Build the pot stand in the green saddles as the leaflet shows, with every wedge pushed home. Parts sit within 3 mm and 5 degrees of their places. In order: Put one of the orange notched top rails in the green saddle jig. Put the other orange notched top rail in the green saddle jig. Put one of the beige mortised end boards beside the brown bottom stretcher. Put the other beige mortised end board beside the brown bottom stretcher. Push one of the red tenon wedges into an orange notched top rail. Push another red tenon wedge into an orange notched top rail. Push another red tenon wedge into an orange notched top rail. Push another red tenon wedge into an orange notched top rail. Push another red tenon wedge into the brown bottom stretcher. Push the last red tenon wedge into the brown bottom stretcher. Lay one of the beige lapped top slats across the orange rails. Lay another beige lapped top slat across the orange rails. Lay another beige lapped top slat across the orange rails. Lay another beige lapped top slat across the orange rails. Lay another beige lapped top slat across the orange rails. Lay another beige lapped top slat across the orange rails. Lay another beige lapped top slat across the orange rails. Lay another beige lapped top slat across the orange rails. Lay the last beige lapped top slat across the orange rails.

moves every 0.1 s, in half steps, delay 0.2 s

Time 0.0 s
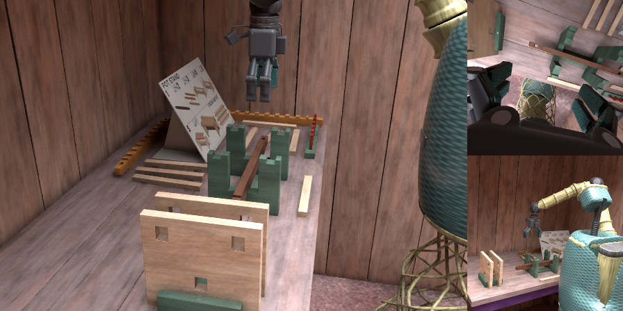C524 R513572498499600499522501597112e590460573

hold
R500496500
R500484500e500484500
R500470500e500468500
R500456498e500458500
R502448498e504456500
R500448500e504454500
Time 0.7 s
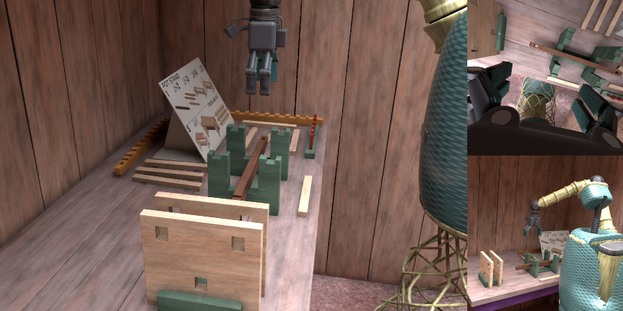C524 R513566498499600499522501597112e590455573

R500452500e502456500
R500458500e500458500
R500462498e498460500
R500460500e498460500
R500460500e500460500
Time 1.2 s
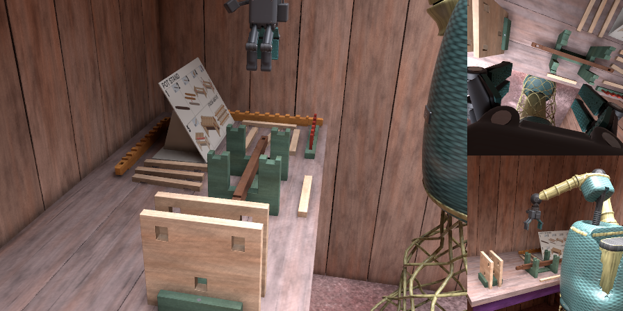C524 R513554498499600499522501597112e591445573

R500460500e500460500
R500462498e498460500
R500466498e496460498
R500478500e494468499
hold
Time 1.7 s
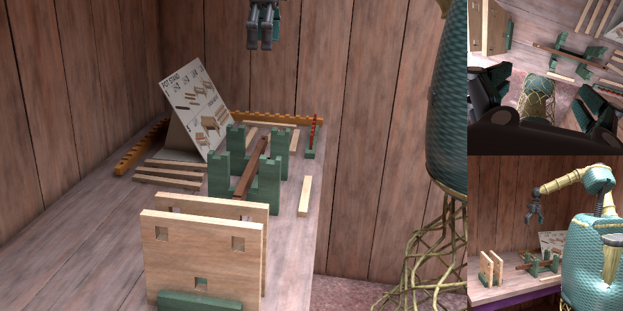C524 R513542498499600499522501597112e590432573

hold
hold
hold
hold
B500500503
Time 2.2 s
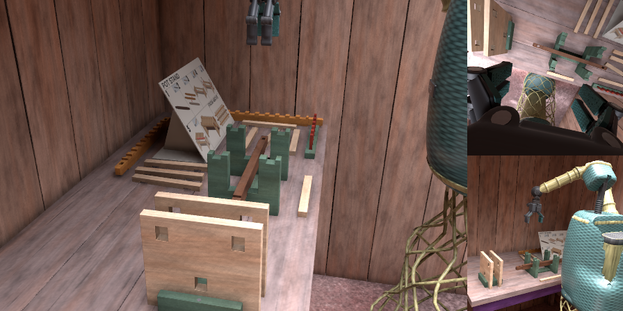C524 R513542498499600499522501597112e590430573

B500500513
B500500529
R499500494 B500500545
B500500558
B500500565
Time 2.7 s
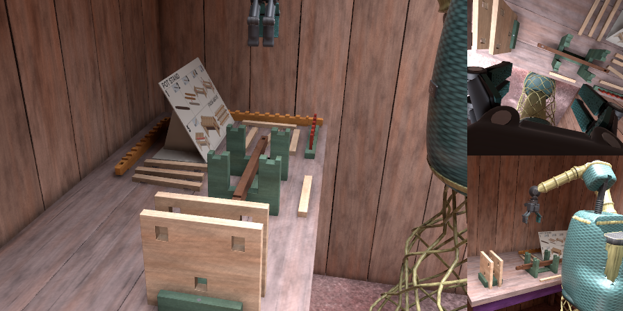C524 R512541487499600499515501599112e583430567

B500500567
B500500561
B500500553
B500500540
B500500524
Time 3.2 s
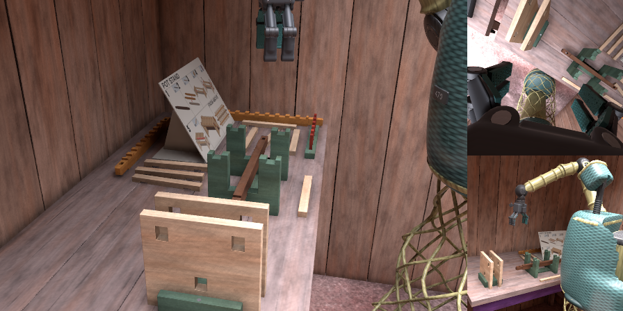C524 R515542453499600499492500600112e566430548

hold
R501498506
hold
R500500500
hold
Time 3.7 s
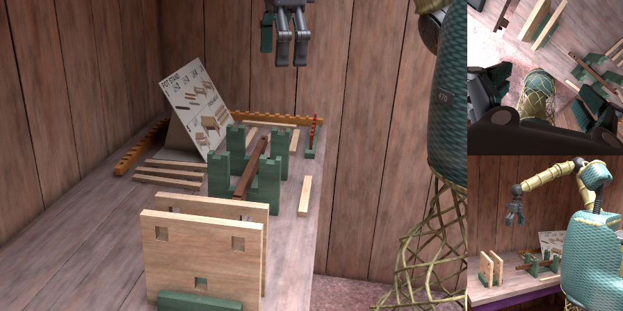C524 R517541448499600499488501599112e563430544

hold
hold
R486502524500508502460
R469506549500516504460
R455510575501524506460e514496539
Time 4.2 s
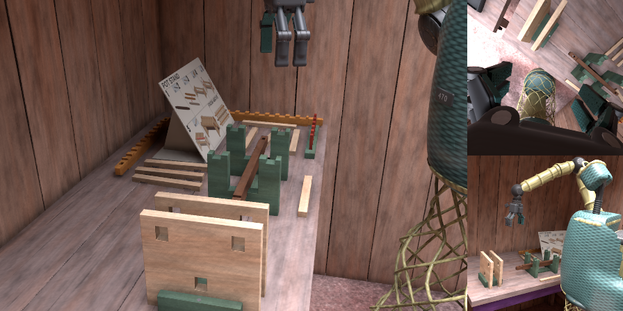C524 R517541448499600499488501599112e563430544

R449512588501530506460e514496543
R443512594501532508471e518494540
R441512594501532508500
R443512594503532508500
R443512594503532508500e514496521
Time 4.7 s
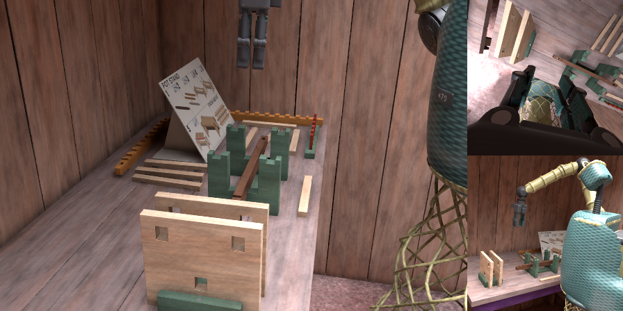C524 R501545472493600500516501599045e567429556

R443514592503532508500e510498519
R443514594505532508500e505500514
R443514592505530508500e505500508
R443514592505532508500e500500504
R443514594507532507500e496502500
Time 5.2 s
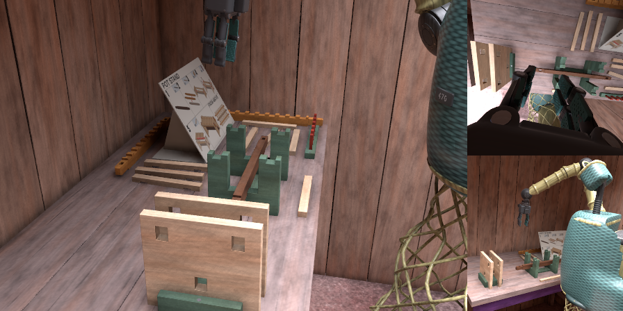C524 R487548495489599504542501591045e569429561

R441516594507532507500e492504499
R441516594507532507500e487506495
R443516592507530505500
R443516592507530505500
R443516592507532507500e477514490
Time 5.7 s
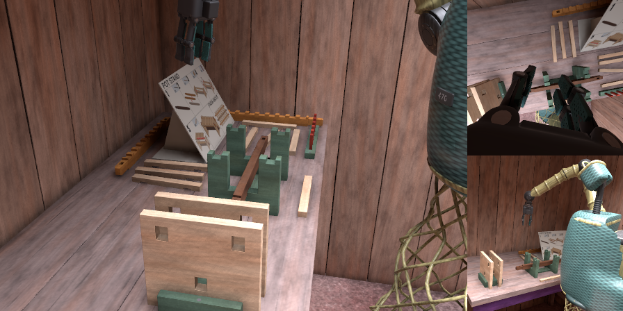C524 R472553521486598512566500575045e568430563

R441518592507532507500e471518493
R443518594509532505500e465522492
R443518592508532503500e463524490
R443520590509530505500e459528492
R443520592509530505500
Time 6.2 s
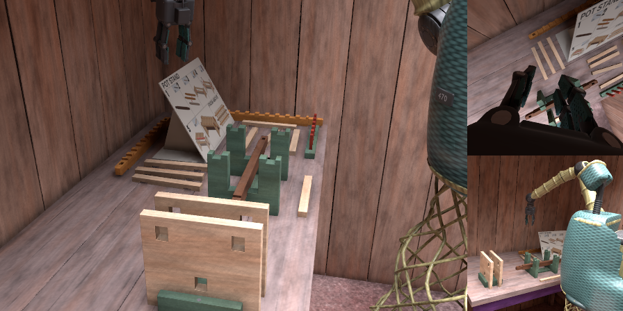C524 R456558546487597521585500552045e560435562

R443522594508532503500
R443524592508532503500e447542495
R443526588508530503500e448548501
R445526590508530503500e446552501
R445528590508530503500e444558502
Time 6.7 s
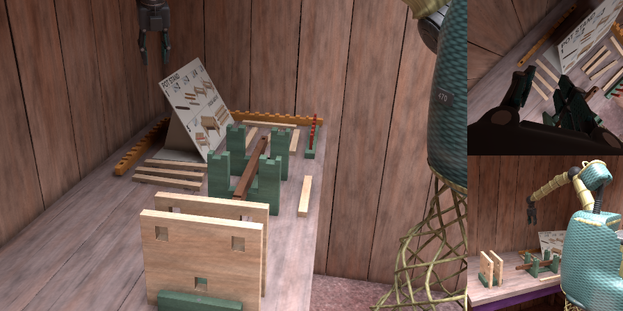C524 R439565574493595531597500522045e545447562

R445530588508530501500e442566504
R445536588508530501500e438576506
R446542586508530501500e439582508
R450548581508528501500e441588510
R457558567508522501500e447588509
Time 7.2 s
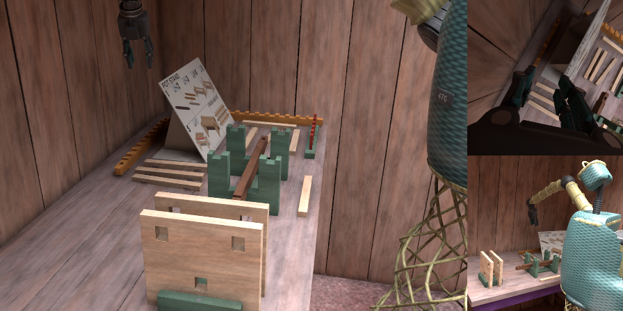C524 R425574598503593537600499493045e529466565

R467568550506516501500
R483582526504508502500
R497594508
R502602498500500502500
R502610496e474562501
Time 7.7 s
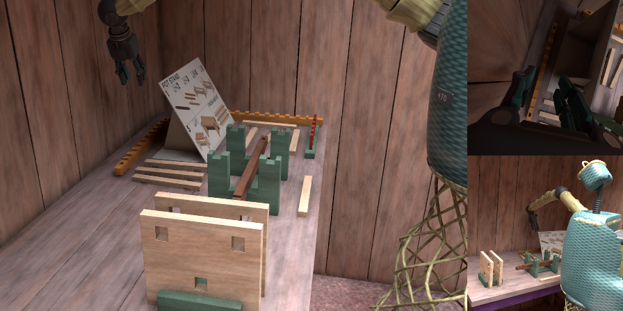C524 R417594610508591540598500480045e518487566

R500612496e476566502
R500612498e478568502
R502608498
R502604498
R502586496
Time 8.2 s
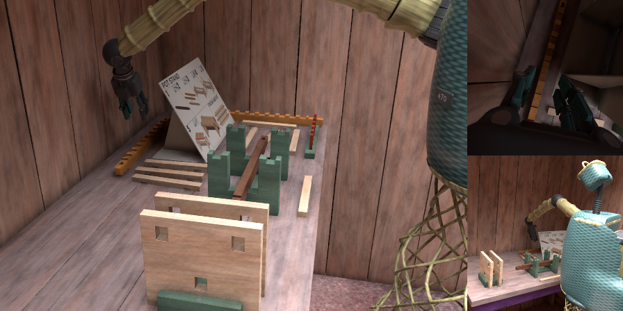C524 R417621610508591540598500480045e512501566

R500562498
R502532498
R502508498
hold
hold
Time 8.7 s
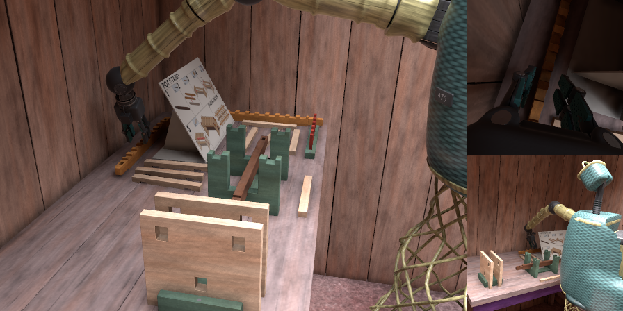C524 R417638610508591540598500480045e508516565

hold
hold
hold
hold
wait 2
R502520502
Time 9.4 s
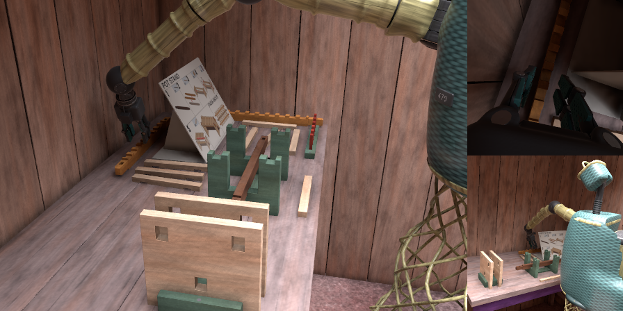C524 R417638610508591540598500480045e508515565

R504542504498500498500
R502552502
R500546500e499536508
R502526498500500502500e498518504
hold
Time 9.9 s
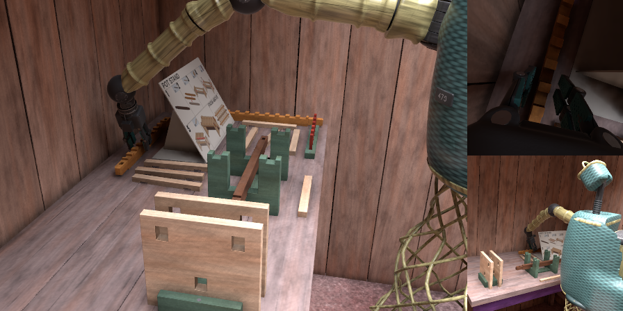C524 R417647610509592539598499480045e507522566

hold
hold
R500500500500500500460
R500500500500500500460
R500498500500500500460
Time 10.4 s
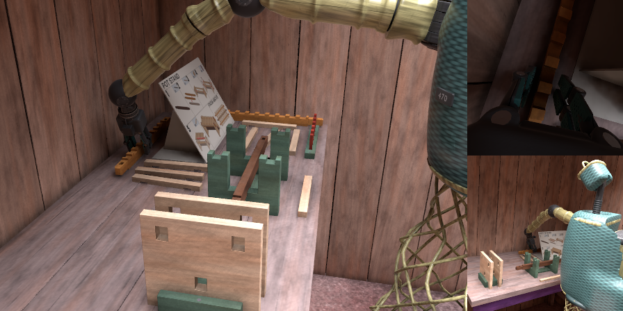C524 R418649610508592539598500480043e507524566

R500498498500500500476
hold
hold
R502492500
R500468500
R500438500
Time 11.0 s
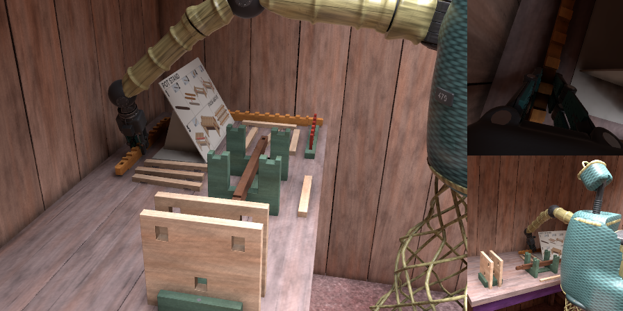C524 R418649610508592539598500480021e507524566

R500408498
R502390498e519420504
R500382498e523418506
R500382498e522422502
R502384498e524426500
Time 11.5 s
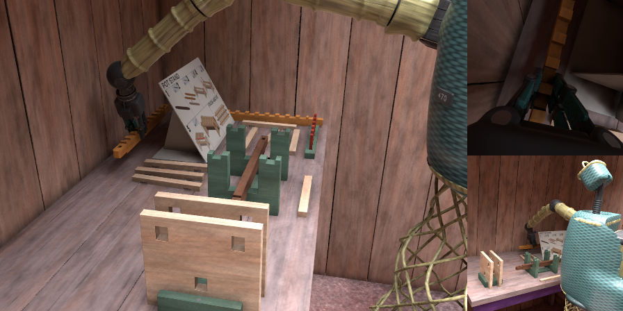C524 R418629610507592539598500481021e511506567

R502384498e522432500
R504384496e526434499
R503384494e528434497
R507384489e530434495
R511386485e529436491
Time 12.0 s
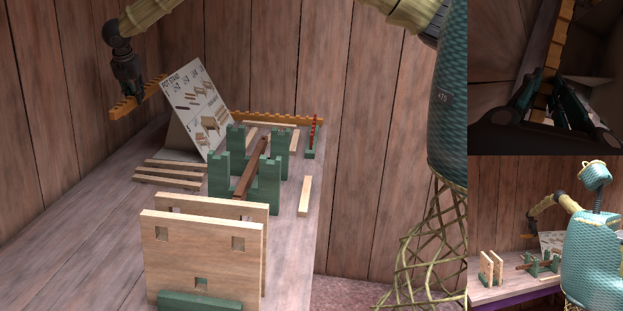C524 R418598610508592539598500481021e518486568

R518388478e531434487
R527394469502500496500e537432484
R538406456
R548426443500502496500
R559460430500502496500
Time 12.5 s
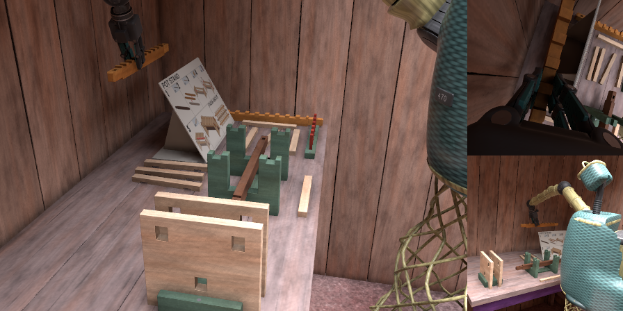C524 R423569604509592539598499481021e529467564

R566492421499502494500
R568524419499502494500e524460463
R567542423499502494500e519472466
R567552425499500494500e512480463
R567554423499500494500e508484459
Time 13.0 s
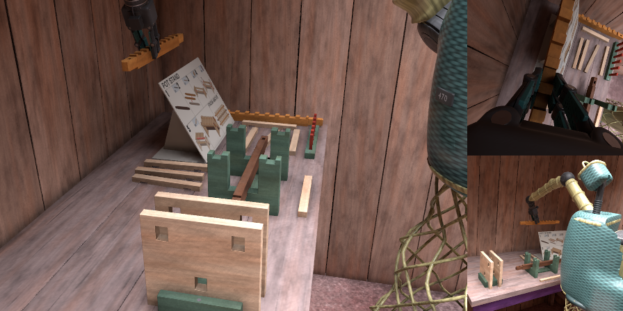C524 R440566585512592538598496479021e537453554

R565550423500502496500e506486459
R567550423500502496500e506488457
R567552423500502496500e503492455
R565552423499502494500
R565552423
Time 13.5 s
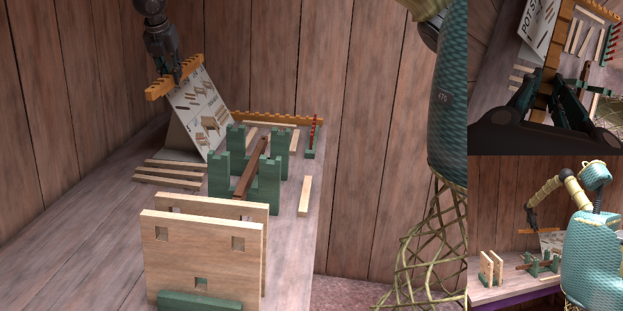C524 R457580565516591538597492479021e539449543

R565552425500500496500e499500454
R567552425500500496500e498504456
R565550425499502494500
R565550425
R561548427500500496500
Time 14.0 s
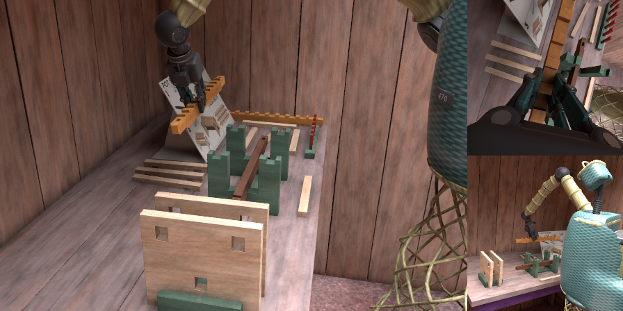C524 R473594546519591537597489478021e539449532

R552542438498500496500e492512465
R540530456e492510479
R520514480500502498500e497506490
hold
R500498498
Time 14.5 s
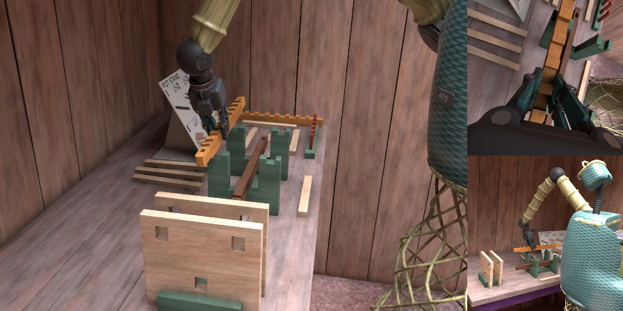C524 R489606529522591536596485477021e538452520

hold
hold
R498502498
R498506496
R500510496
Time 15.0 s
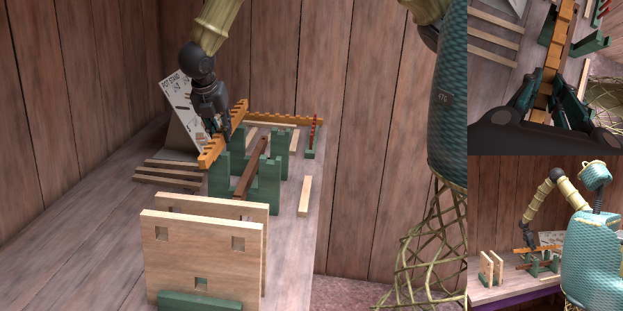C524 R489607529523591535596485477021e538452520

R502510498
R500508500
R494504503
R494502503500500504500
R500504500503500512500
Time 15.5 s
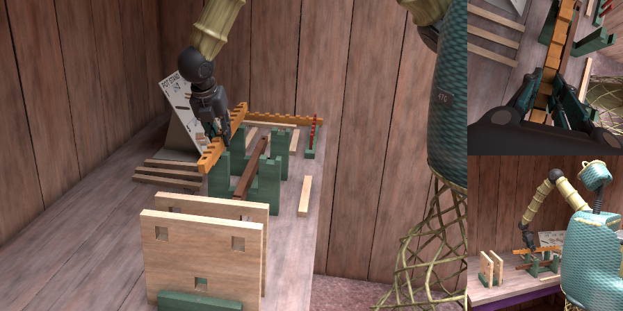C524 R488609528523591536596485477021e536455519

R502506498506500519500
R504506498506500519500
R502506498506500516500
R502506500
R502504500
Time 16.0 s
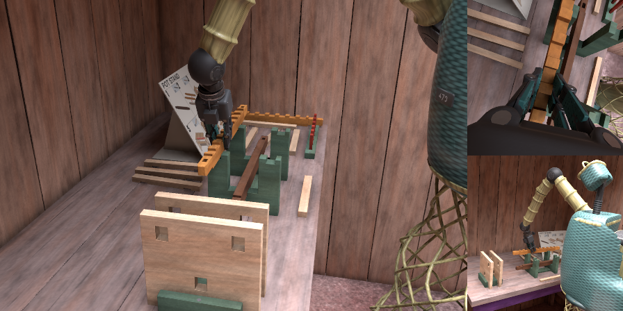C524 R489611528511592538597498476021e539453511

hold
hold
hold
hold
R500500500500500500523
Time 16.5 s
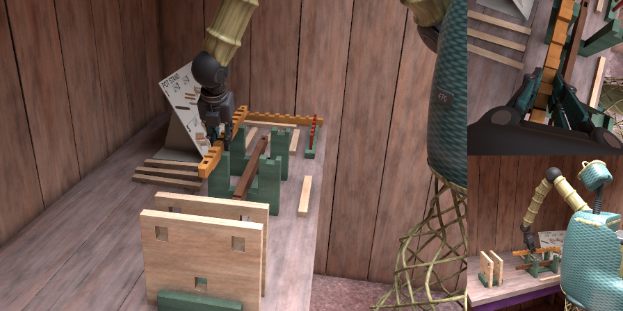C524 R489612528509592539597500476021e540453507

hold
hold
hold
R500492500
R500470500e515478513
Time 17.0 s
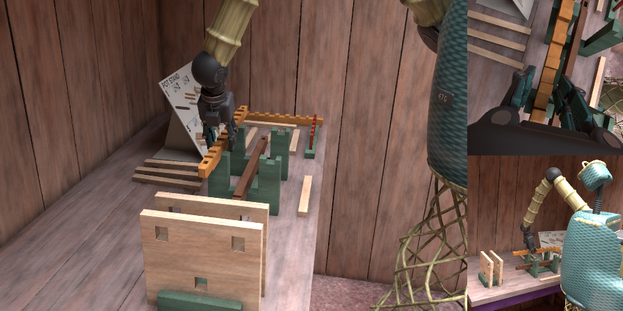C524 R489612528509592539597500476045e540453507

R500446500498500502500e531460525
R502426500494500503500e544446540
R502420498490500501500e548444553
R502434498484500504500e541450570
R500458498478500504500e529462586
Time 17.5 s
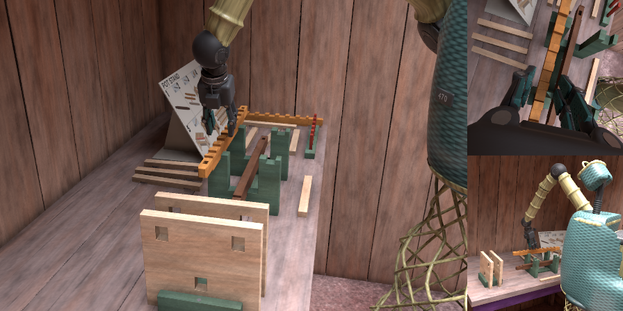C524 R489597528508593535597501476045e549442515

R498484500474500505500e516478597
R498506500471500507500e503494606
R500524498469500507500
R500530498471500507500
R500528498477500506500
